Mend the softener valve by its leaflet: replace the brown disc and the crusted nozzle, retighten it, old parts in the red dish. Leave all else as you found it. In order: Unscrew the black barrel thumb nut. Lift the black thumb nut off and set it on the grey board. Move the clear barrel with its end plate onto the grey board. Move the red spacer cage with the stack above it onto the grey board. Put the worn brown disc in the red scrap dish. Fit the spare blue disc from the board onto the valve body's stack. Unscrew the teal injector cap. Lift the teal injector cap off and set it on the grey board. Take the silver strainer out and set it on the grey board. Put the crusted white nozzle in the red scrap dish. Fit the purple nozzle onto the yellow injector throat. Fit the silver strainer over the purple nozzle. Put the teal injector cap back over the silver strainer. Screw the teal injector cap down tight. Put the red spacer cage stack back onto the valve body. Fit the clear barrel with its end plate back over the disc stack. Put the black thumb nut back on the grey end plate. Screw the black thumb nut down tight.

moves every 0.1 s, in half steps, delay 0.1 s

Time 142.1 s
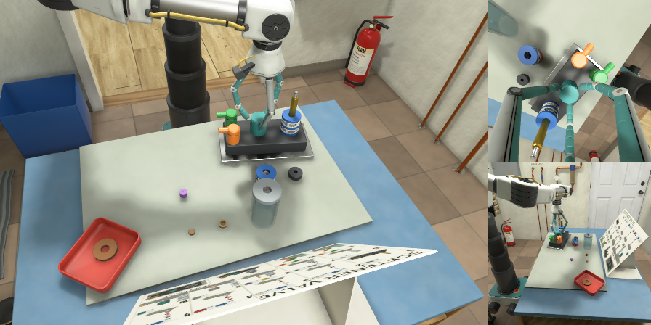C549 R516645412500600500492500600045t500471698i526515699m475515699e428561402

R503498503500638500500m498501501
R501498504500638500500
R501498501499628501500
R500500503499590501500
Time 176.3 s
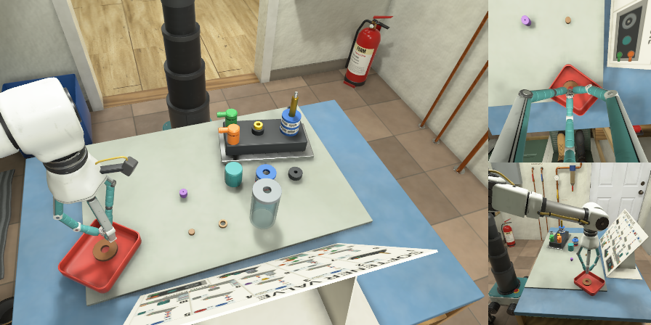C549 R437651329500600501472501404014t500487699i512507699m488507699e389551400

R461512462
hold
hold
R500496503
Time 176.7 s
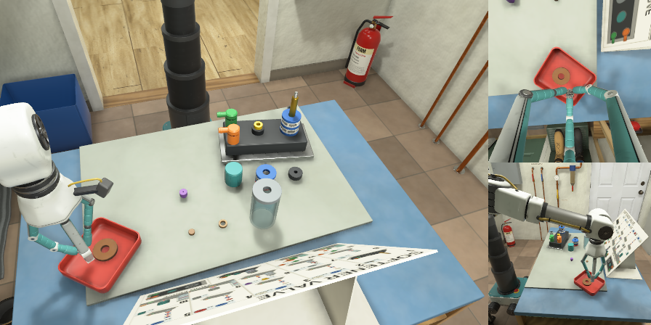C549 R433652325500600500472500404014t500487699i512507699m488507699e391553400

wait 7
R503496503
hold
hold
R501496504
hold
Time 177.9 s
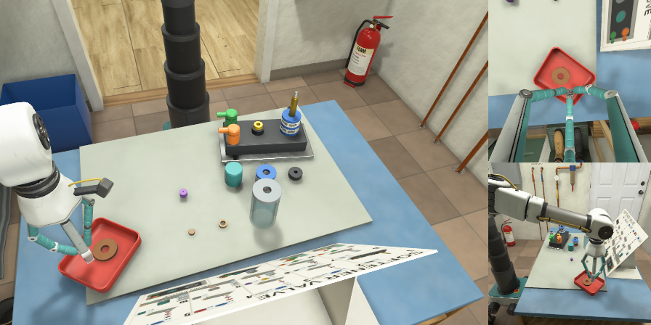C549 R434652325499600500472500404014t500487699i512507699m488507699e391553400

R500498503
R500512503
R497530503
R498546504
R500550503
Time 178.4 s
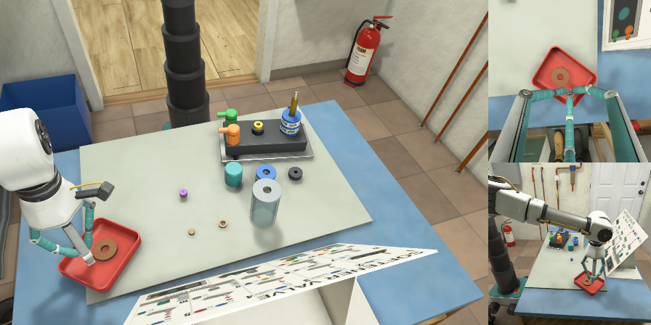C549 R433656324499600500472500404014t500487699i512507699m488507699e393555400

R503542503
R501532504499500499500t500503499m506496497
R500516503
hold
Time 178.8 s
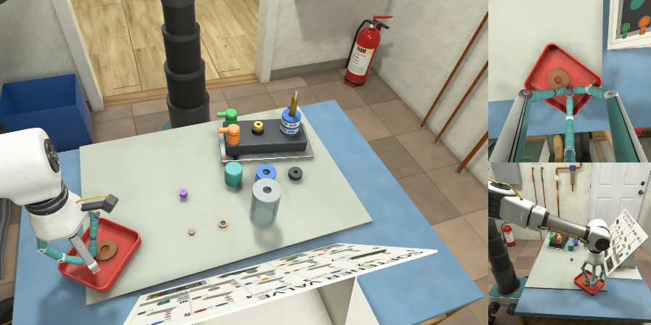C549 R433663325500600500472500404014t500487699i512507699m489506698e396559401

R500498503500500500500
Rm505497498
hold
Rt500503500i496498499m504498499
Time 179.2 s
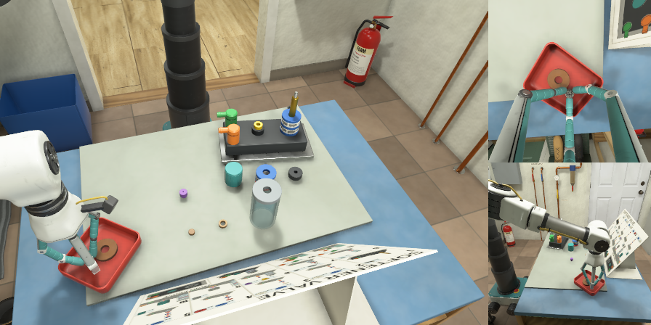C549 R433663324500600500472500404014t500487699i512507699m489506698e396560401

Rt500501500i499499500m501499500
R501498504500498500500t500499500i501500500m499500500
Rt500498500i501500500m499500500
R501494504t500497500i502501500m499501500
R501480504499498501500t500497500i502501500m498501500
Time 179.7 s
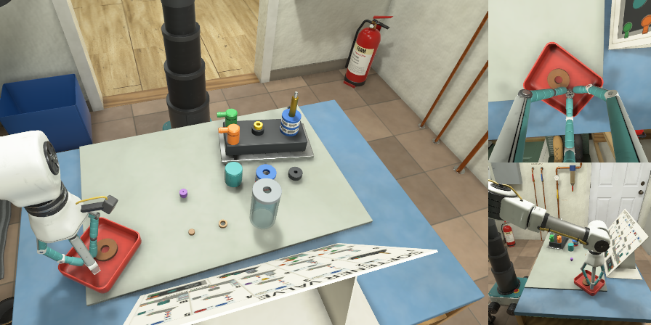C549 R433663324500600500473500404017t500486699i514507700m487507699e396560401

R503462506t500497500
R510452513t500498500i501501500
R522456526i501501500m499501500
R541468546
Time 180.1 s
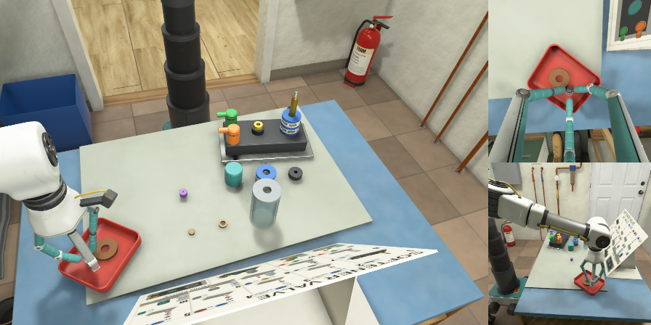C549 R434657326500600499474499404022t500482699i515509700m485508699e392555400

R561480566m499501501
R575488581
R584494591501502499500
R587500594
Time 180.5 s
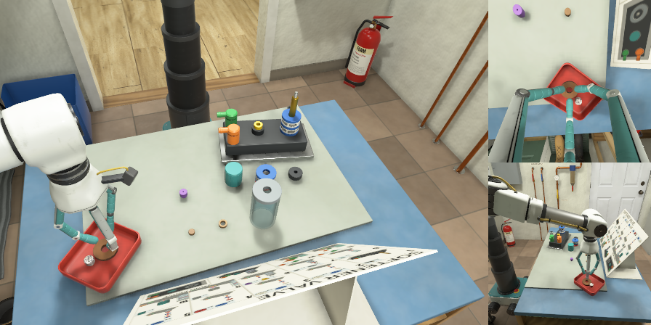C549 R446655338500600499474499404024t500482699i516509700m484509700e388553401

R588504595e513498496
R587506594e520496495
R587506594
R583506590500502500500
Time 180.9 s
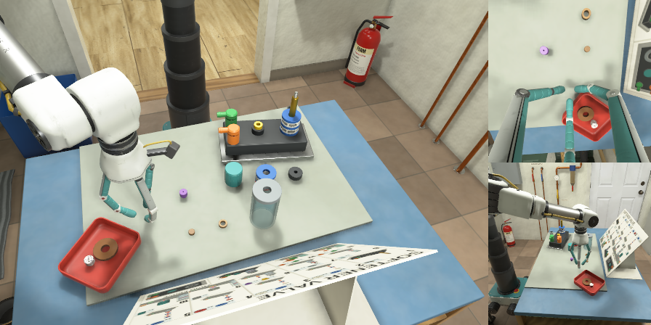C549 R461656355500600500473500404024t500482699i516509700m484509700e391552400

R576504582
R561502566
R546500551
R525498529
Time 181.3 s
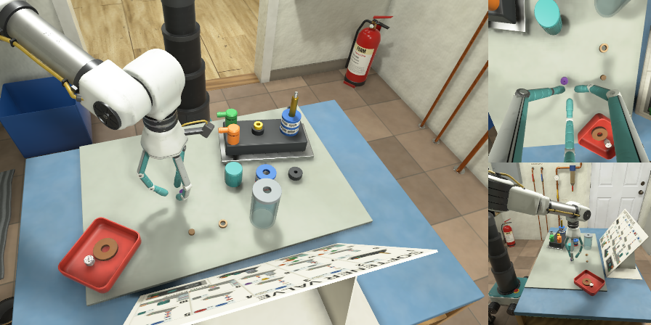C549 R472657367500600499472499404024t500482699i516509700m484509700e396552399

R511498514
hold
hold
hold
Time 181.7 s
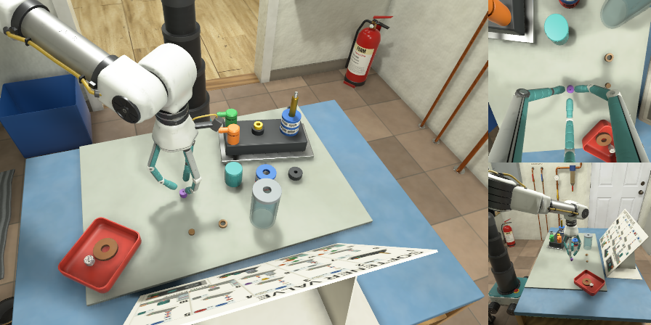C549 R474657368500600500472500404024t500482699i516509700m484509700e396552399

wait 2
R500514500t500496501i503502500m497502500
R500530500
R500538500t500497500
R501534501
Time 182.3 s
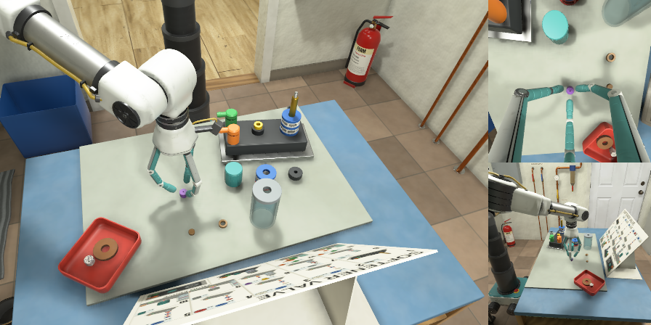C549 R474662368500600500472500404031t500478700i519511700m481511700e397555399

R500520503
R500508503
hold
hold
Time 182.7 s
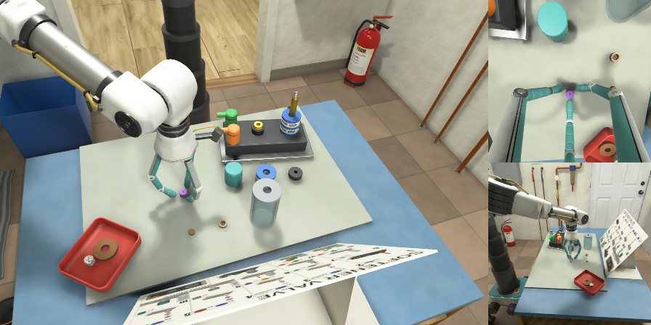C549 R473664368500600500472500404031t500478699i519511700m481511700e398556400

hold
Rt500505500i495497500m505497500
Rt500510500i491495500
Rt500504500i495497500m505497500
Rt500505500i495497500m505497500
Rt500503499i496498498m505497498
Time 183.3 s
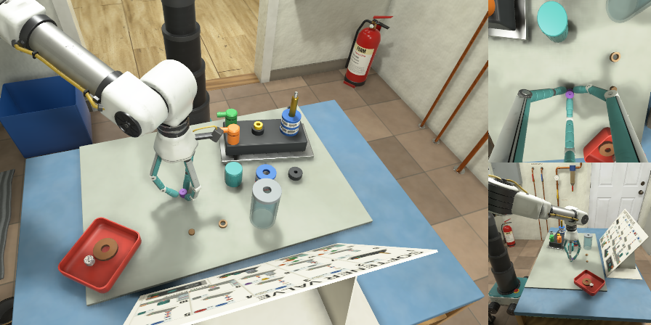C549 R474664368500600500472500404017t500485699i512507700m486508700e398556400

Rt500507498i491495497m508495497
hold
Rm508496497
R503488503
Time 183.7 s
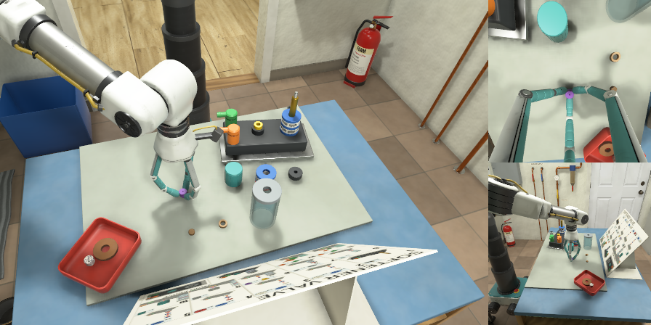C549 R474664368500600500472500404014t500487699i511506699m488507699e398556400

R504468504
R512446513500496500500i492495497m508495497
R523426527500492500500
R540416545500486500500
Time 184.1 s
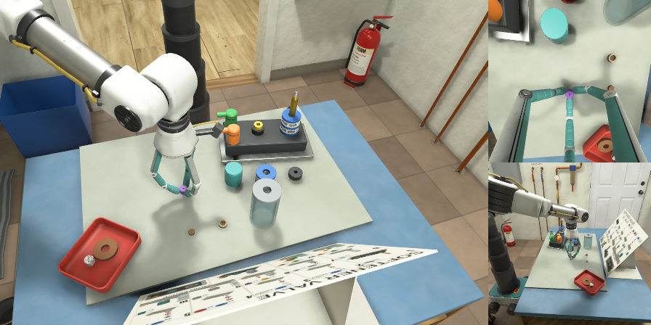C549 R475657370500600500474500403013t500487699i511506699m488507699e397553399

R554412556500480500500t500506498
R565416568501472501500
R570422574501468501500
R573432580501466501500
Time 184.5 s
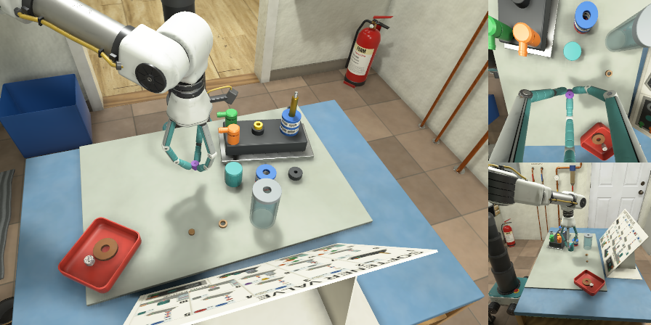C549 R485643380500600500489500401013t500487699i511506699m488507699e401546397

R576442582500466500500
R580456587500466500500
R586472590500466500500
R583496587501470501500e578502503
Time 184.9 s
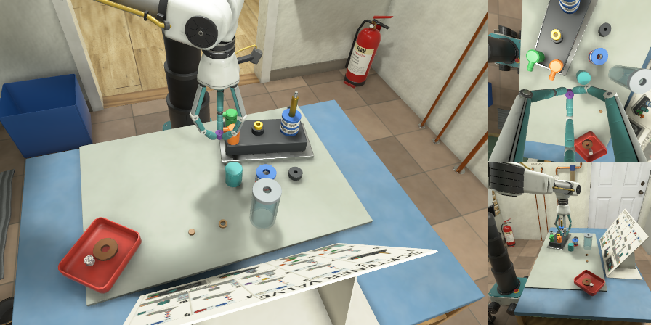C549 R499634395500600500509500400013t500487699i511506699m488507699e412542397

R576520580500476500500e575510506
R561534564500484500500
R541538546
R525530529
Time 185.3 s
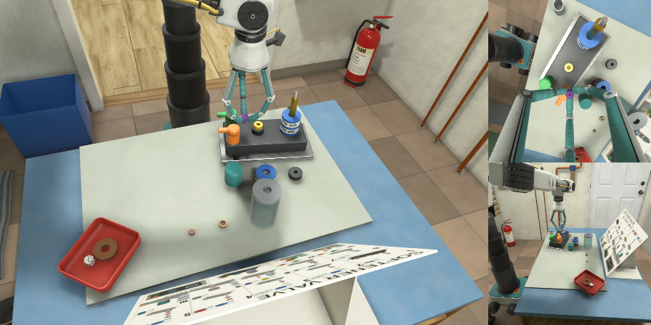C549 R510639406500600500521500402013t500487699i511506699m488507699e425545398

hold
hold
hold
hold
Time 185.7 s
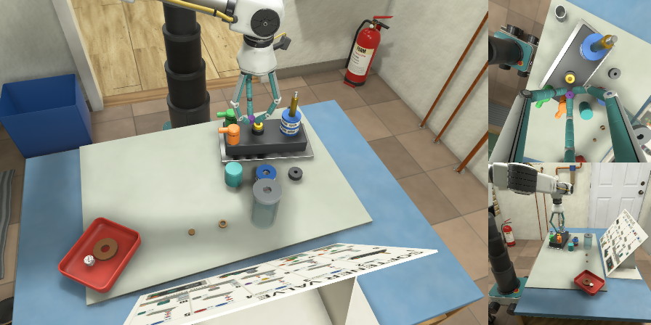C549 R511641408500600500521500402013t500487699i511506699m488507699e426546398

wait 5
Rm508496497
hold
R501500501i491496496
hold
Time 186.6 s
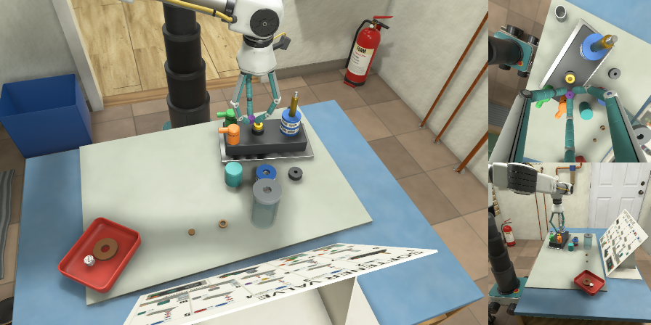C549 R511641408500600500521500402013t500487699i511506699m488507699e426546398

hold
hold
R511500512
R521502519
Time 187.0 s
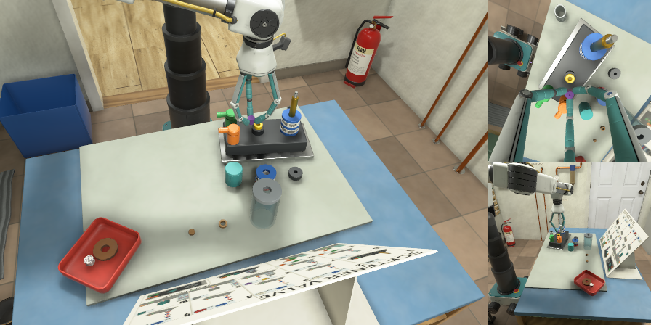C549 R511642408500600500521500402013t500488699i511507699m488507699e426546398

R526506525
R526508525
R519514517
R511516512
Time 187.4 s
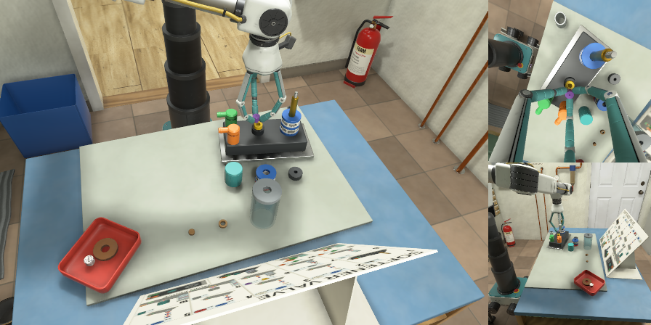C549 R516643412500600500521500402013t500488699i511507699m488507699e431548399

R504518504
R501516501
R501510501
hold
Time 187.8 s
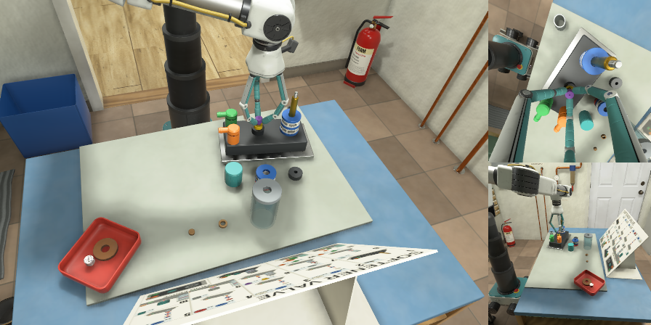C549 R516646412500600500521500402013t500488699i511507699m488507699e432549400

hold
hold
R500502503i492495497
R500506503
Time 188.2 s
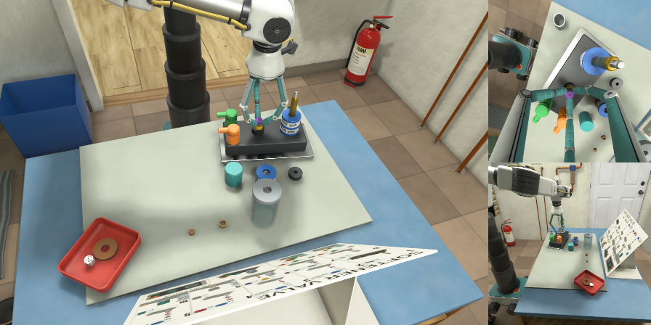C549 R516647412500600500521500402013t500488699i511507699m488507699e432549400

hold
hold
hold
R503498503500498500500t500504499i494497498m506497498
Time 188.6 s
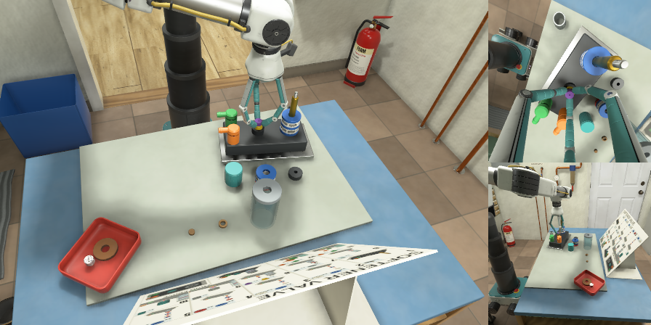C549 R516648412500600500521500402013t500488699i511506699m488507699e432550400

Rt500501499i498499499m502499499
R503498503500498500500t500499500i501500500m499500500
R500496503500498500500t500499500i501501500m499501500
R500476503t500498500i502501500m498501500
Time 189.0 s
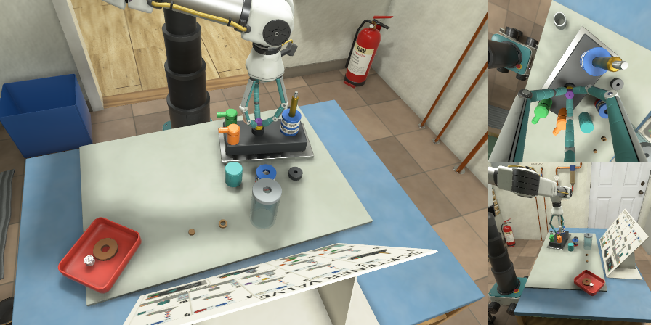C549 R516647412500600500522500402016t500486699i512507699m487508699e432550400

R501452504t500497500i502501500m498501500
R506420506t500494500i505503500m495503500
R510402513t500490500i509505500m492505500
R522402526
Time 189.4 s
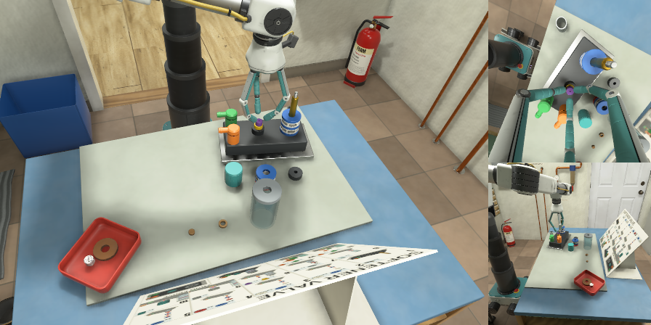C549 R517639412500600500523500403025t500481699i516509699m483510699e431544399

R533418540t500494500
R547456558
R558494569m499500500
R563534578
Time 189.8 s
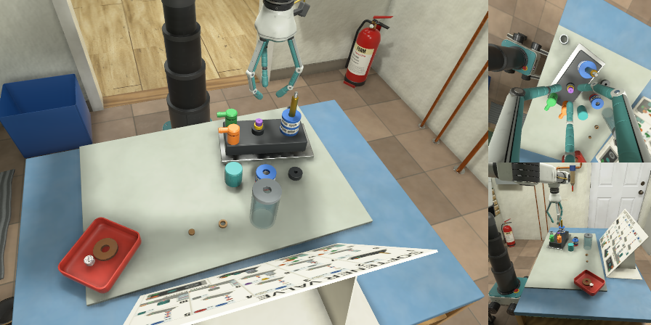C549 R524627421500600500523500403039t500474699i522513699m478513699e439539401

R565562579500502500500
R563584578
R558594572
R552596563
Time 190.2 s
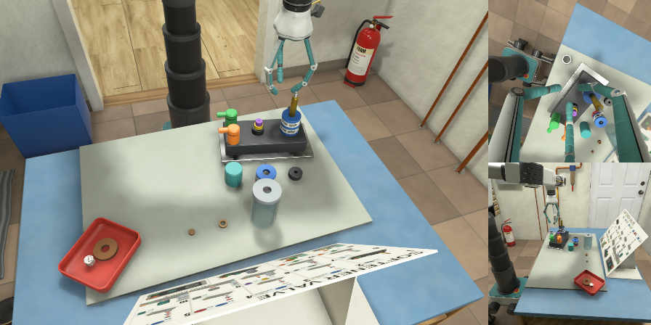C549 R535640434499600500522500402040t500474699i522513699m477513699e453548407

R544592555
R534576542
R525558532
R514532517
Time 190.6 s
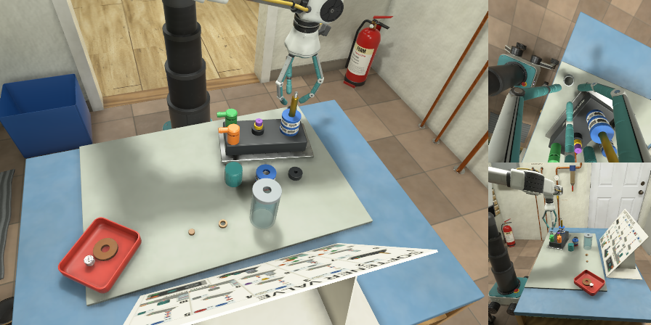C549 R541653441500600500522500402040t500474699i522513699m477513699e461556414

hold
hold
hold
hold
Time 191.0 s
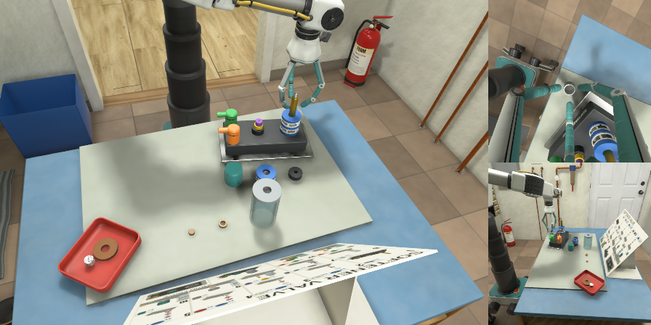C549 R542656443500600500522500402040t500474699i522513699m477513699e461558415

R500498503
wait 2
R499518501
R499536501
R499546501
R500538503
